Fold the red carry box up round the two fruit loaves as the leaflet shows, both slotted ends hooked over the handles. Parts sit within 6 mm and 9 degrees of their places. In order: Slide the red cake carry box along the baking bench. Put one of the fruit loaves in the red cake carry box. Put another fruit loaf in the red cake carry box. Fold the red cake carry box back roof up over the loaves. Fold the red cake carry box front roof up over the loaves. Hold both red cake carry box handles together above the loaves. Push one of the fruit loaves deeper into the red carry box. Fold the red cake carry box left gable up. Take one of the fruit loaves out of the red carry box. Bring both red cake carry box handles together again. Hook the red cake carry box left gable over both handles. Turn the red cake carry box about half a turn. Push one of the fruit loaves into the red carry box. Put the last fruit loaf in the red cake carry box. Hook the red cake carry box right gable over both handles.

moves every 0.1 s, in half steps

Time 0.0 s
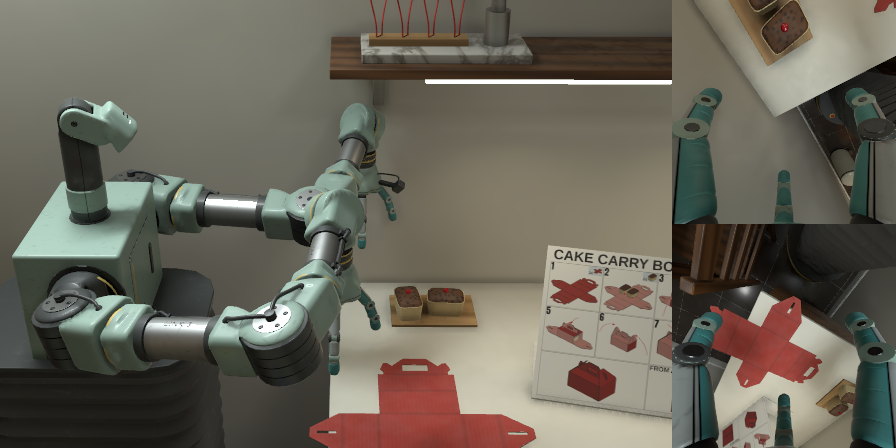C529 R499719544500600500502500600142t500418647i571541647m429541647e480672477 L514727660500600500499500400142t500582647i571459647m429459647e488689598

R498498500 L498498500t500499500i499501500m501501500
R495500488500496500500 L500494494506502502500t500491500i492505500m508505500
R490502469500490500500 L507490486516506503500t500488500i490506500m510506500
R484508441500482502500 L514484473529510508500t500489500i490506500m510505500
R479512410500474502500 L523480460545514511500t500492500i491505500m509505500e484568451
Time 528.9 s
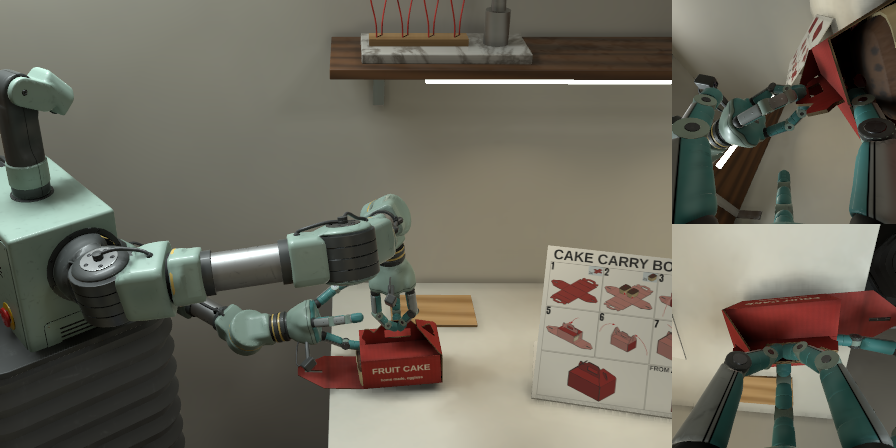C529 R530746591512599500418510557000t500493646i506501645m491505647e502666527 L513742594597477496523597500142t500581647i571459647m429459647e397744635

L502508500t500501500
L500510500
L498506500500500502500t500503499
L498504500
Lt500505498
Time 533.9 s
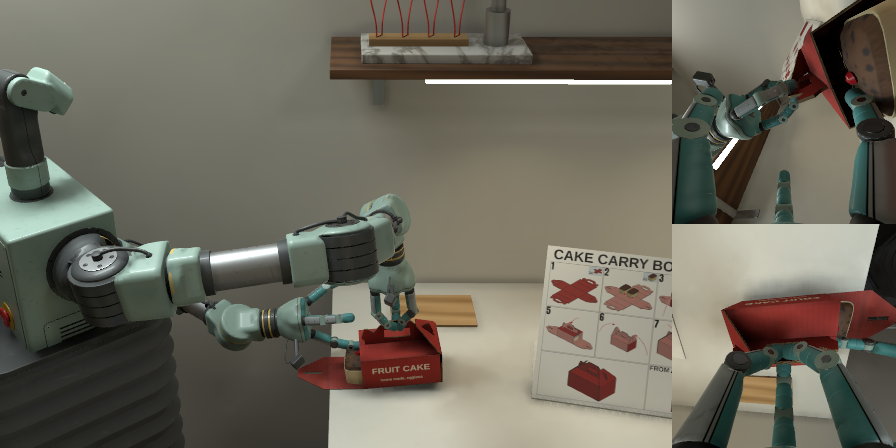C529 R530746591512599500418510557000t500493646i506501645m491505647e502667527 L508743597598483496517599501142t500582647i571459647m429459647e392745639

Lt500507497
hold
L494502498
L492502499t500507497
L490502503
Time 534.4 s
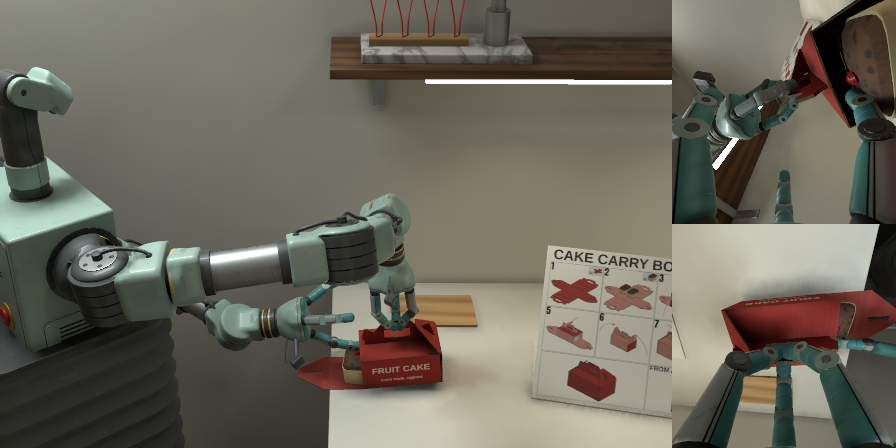C529 R530746591512599500418510557000t500493646i506501645m491505647e502667527 L508743597598483496517599501142t500582647i571459647m429459647e392745639

L485504507
L483504509
L483502509
L485494509
L486486505
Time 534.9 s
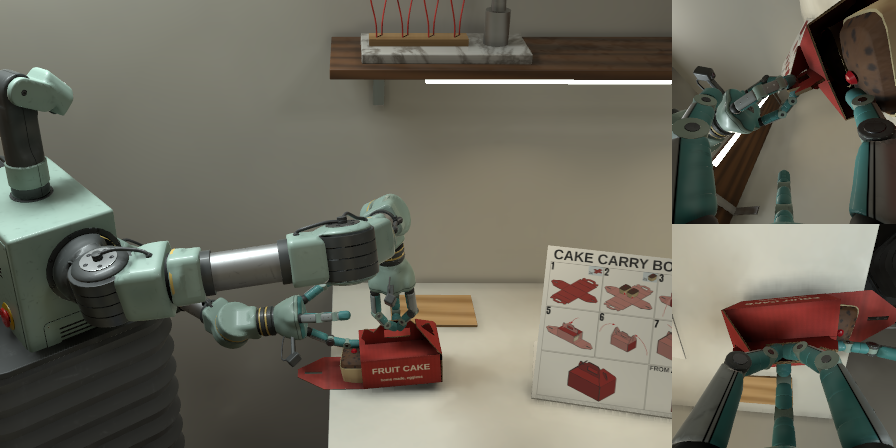C529 R530746591512599500418510557000t500493646i506501645m491505647e502667527 L506743599598483496517599500142t500582647i571459647m429459647e390745641

L470482500e487498519
L450482496e474504522
L432488493496500502500e460512523
L425494490490500503500t500503499e451520514
L439506487473500506500t500502499e456526497
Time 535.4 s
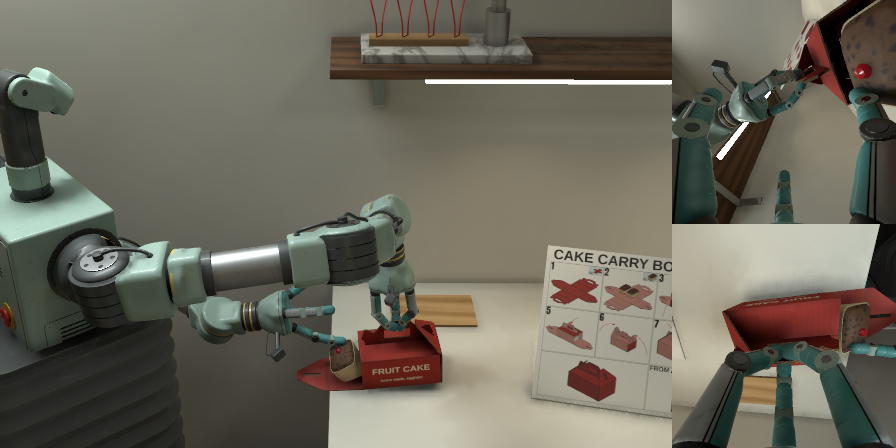C529 R530746591511599499418510557000t500493646i506501645m491505647e502667527 L497741598599484496516599498142t500585646i571459647m429459647e384747645

L461518485457500509500t500502499
L483528485443500512500
L497532484437502513500t500503499
L503534482435502515500
L507534485433500513500e492524453
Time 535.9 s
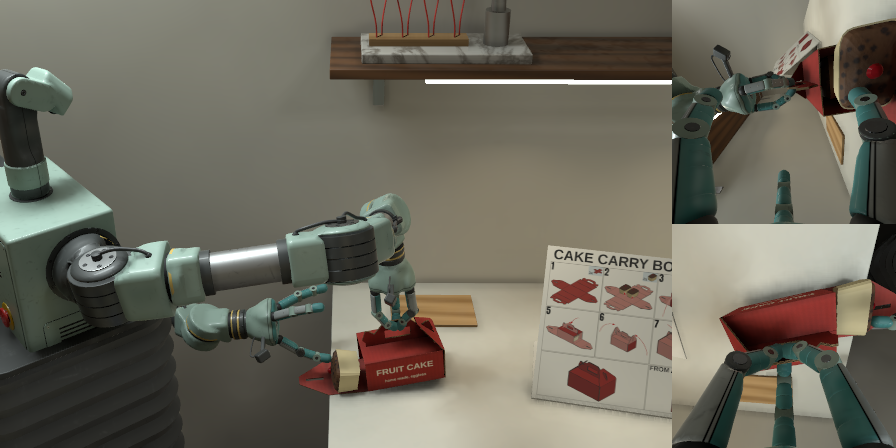C529 R530746591512599500418510557000t500493646i507501645m492505647e502667527 L493746596600492500508593463142t500585646i571459647m429459647e378753638

L505530486433500513500t500499500
L503532488435500513500t500499500
L503532486435500513500
L505530488437500513500
L505526488445500512500t500501500
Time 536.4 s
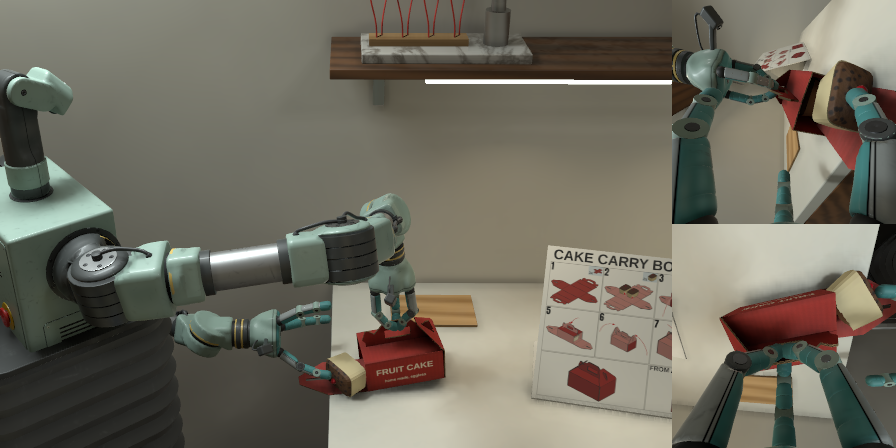C529 R530746591512599500418510557000t500493646i507500645m492505647e502666527 L494753593600501502501570428142t500582646i571459647m429459647e376758629

L503520492455500511500e500508478
L500510494471500506500t500499501e503502490
L498504498
Lt500499500
hold
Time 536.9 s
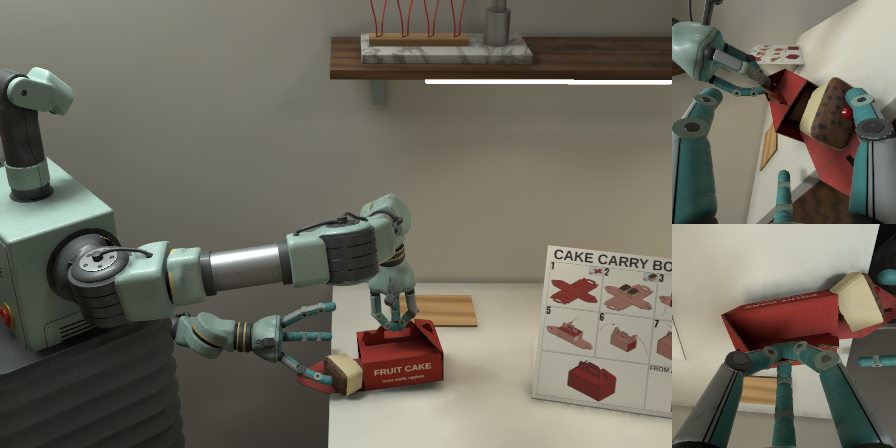C529 R530746591511599499418510557000t500493646i507501645m492505647e502667527 L495757592600507501497550413142t500582647i571459647m429459647e375759626

hold
hold
hold
hold
hold
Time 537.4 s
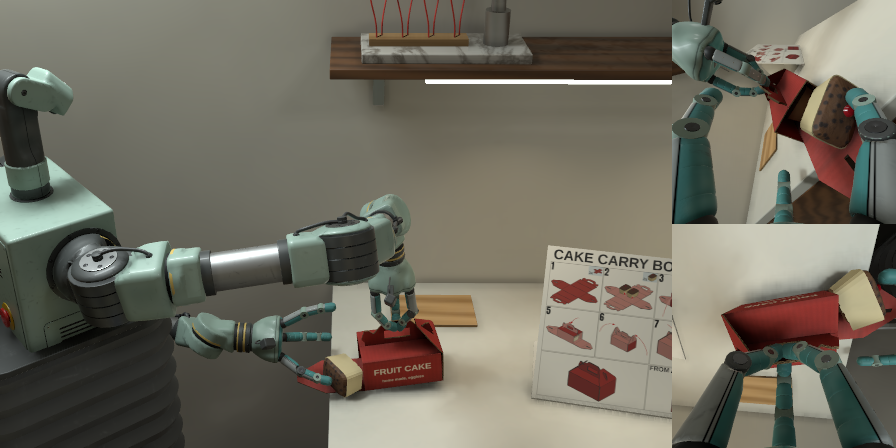C529 R530746591511599500418510557000t500493646i506501645m492505647e502667527 L495757591600507501497550413142t500582646i571459647m429459647e375759626

hold
hold
hold
hold
hold
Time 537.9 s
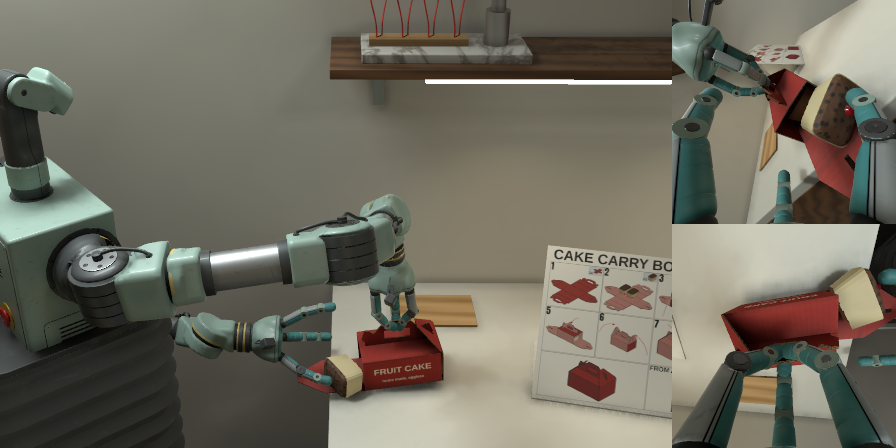C529 R530746591512599500418510557000t500493646i506501645m492505647e502667527 L495757592600507501497550413142t500582646i571459647m429459647e375759626

hold
hold
hold
hold
hold
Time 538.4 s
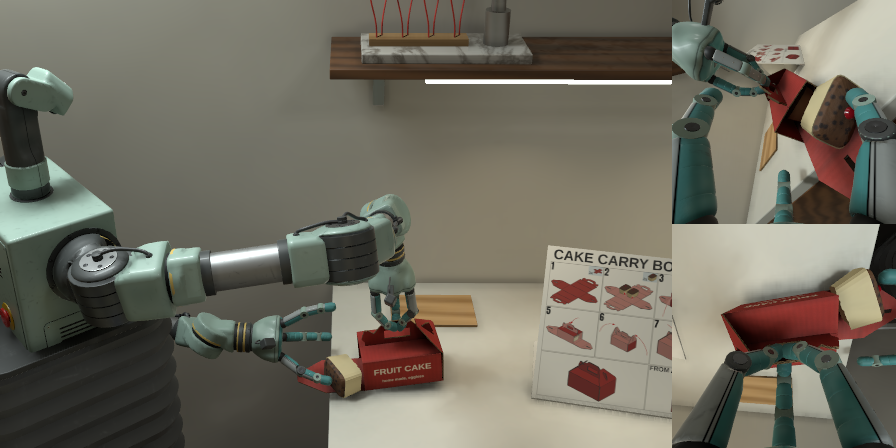C529 R530746591512599500418510557000t500493646i506501645m492505647e502667527 L495757592600507501497550413142t500582646i571459647m429459647e375759626

hold
hold
hold
hold
hold
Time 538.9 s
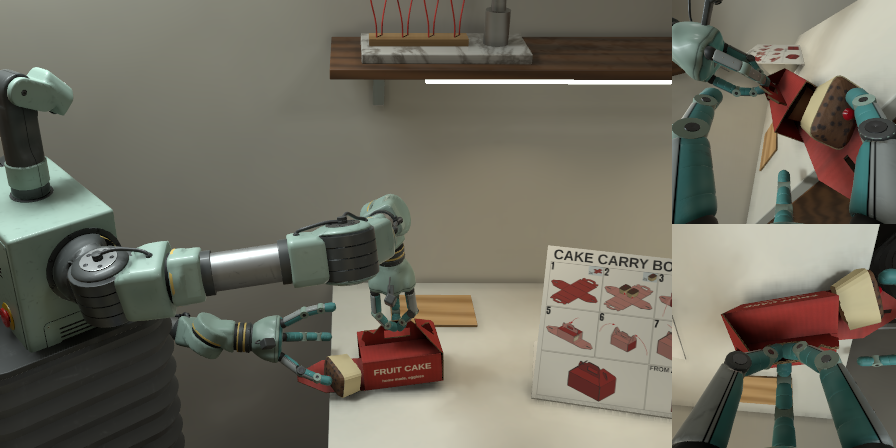C529 R530746591512599500418510557000t500493646i506501645m492505647e502667527 L495757592600507501497550413142t500582646i571459647m429459647e375759626

hold
hold
hold
hold
hold
